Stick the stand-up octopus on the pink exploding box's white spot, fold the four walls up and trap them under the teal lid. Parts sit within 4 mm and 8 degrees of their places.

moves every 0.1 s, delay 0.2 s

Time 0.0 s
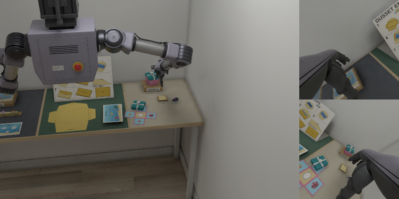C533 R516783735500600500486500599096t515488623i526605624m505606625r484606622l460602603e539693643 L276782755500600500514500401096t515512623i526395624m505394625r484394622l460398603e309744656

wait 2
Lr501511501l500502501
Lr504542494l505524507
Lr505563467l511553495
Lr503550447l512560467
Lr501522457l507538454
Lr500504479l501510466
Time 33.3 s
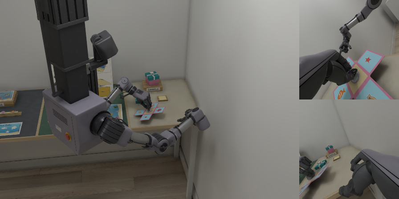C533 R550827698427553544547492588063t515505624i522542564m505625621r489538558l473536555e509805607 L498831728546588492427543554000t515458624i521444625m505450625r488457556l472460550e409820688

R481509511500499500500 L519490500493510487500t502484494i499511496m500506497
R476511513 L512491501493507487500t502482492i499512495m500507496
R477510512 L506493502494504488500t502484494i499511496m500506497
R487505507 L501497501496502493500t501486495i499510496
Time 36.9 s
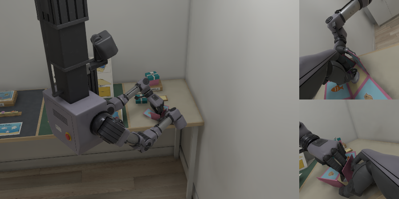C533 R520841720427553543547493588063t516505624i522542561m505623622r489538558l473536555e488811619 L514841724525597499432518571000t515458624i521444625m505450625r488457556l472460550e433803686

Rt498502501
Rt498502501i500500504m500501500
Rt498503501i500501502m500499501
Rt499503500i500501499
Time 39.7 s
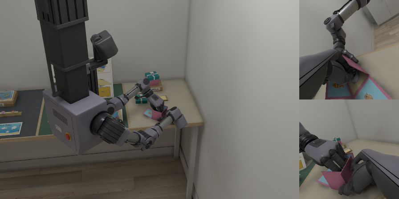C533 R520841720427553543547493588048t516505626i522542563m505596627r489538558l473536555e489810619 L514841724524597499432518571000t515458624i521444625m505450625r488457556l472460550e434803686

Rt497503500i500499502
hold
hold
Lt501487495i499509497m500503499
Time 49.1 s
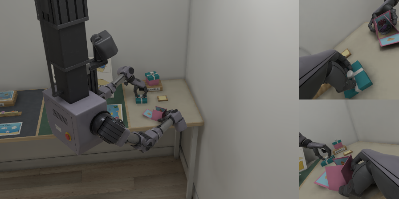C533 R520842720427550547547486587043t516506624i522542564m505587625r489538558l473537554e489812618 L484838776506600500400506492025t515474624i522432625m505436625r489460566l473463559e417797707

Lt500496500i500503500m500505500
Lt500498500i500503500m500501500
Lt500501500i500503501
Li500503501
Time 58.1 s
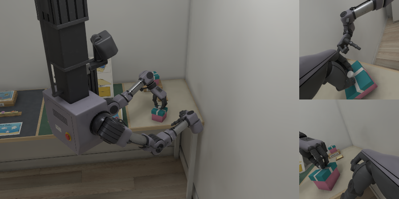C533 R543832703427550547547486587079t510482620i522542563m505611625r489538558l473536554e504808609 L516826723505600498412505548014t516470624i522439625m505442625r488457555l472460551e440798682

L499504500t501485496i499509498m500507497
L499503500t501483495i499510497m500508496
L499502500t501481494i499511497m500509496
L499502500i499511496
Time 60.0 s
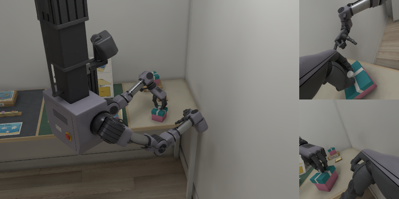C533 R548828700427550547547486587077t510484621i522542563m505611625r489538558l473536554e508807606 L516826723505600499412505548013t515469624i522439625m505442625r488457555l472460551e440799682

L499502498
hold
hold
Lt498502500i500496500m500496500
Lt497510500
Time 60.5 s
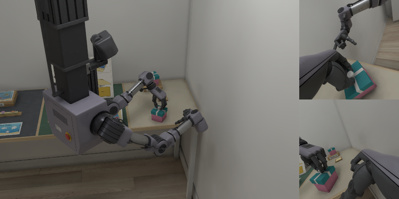C533 R547828700427550547547486587077t510484621i522542563m505611625r489538558l473536554e508807606 L516826722505600499412505548014t515469624i522439625m505442625r488457555l472460551e440799682

Lt497511500i500496500m500496500
Lt497512500i500496500m500496500
Lt497514500i500498500m500498500
Lt497513500
Lt498509500m500501500
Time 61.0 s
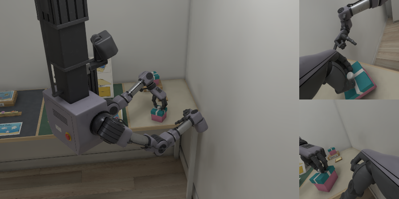C533 R548828700427550547547486587077t510484621i522542563m505611625r489538558l473536554e508807606 L516826722505600499412505548025t513477623i522435625m505437624r488457555l472460551e440799682

Lt500500501
Lt501493502i500500501
hold
Lt502489500i500501500
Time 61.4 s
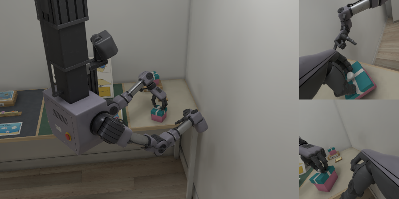C533 R547828700427550547547486587077t510484621i522542563m505611625r489538558l473536554e508807606 L516826722505600499412505548036t511486624i522434625m505437624r488457555l472460551e440799682

Lt503485498
hold
L500501498t502491498
L500492499t500501498m500502499
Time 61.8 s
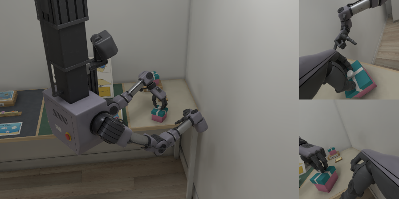C533 R547828700427550547547486587077t510484621i522542563m505611625r489538558l473536554e508807606 L515826722504600499412504548025t512476625i522434626m505437625r488457555l472460551e440799682

L500480500t499505499
L500466500t499508499
L500460500t499509501
L500461500t499506502m500499501
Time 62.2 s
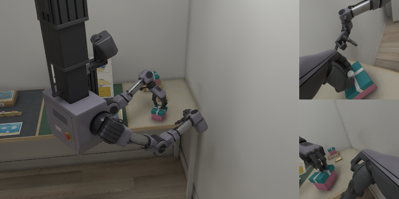C533 R547828700427550547547486587077t510484621i522542563m505611625r489538558l473536554e508807606 L515820722505600499412505548020t513472622i522434626m505438624r488457555l472460551e441797682

L500470500
L500486500t500500501
Lm500500501
hold
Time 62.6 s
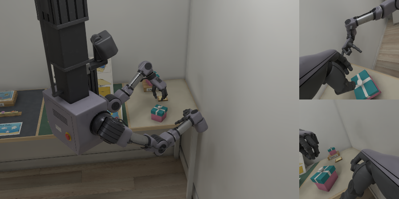C533 R547828700427550547547486587077t510484621i522542563m505611625r489538558l473536554e508807606 L515806722505600499412505548028t512479624i522434626m505438625r488457555l472460551e443792684

L500500500
hold
hold
hold
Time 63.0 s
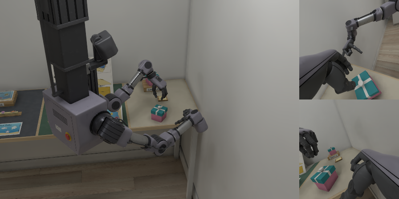C533 R547828700427550547547486587077t510484621i522542563m505611625r489538558l473536554e508807606 L515805722505600498412505548027t512478624i522434626m505438626r488457555l472460551e443791684

hold
hold
hold
hold
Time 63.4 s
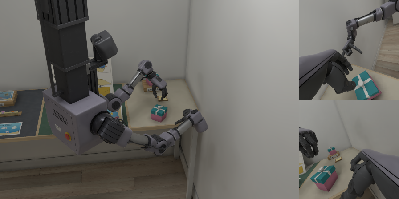C533 R547828700427550547547486587077t510484621i522542563m505611625r489538558l473536554e508807606 L515805722505600498412505548027t512478624i522434626m505438626r488457555l472460551e443791684

done
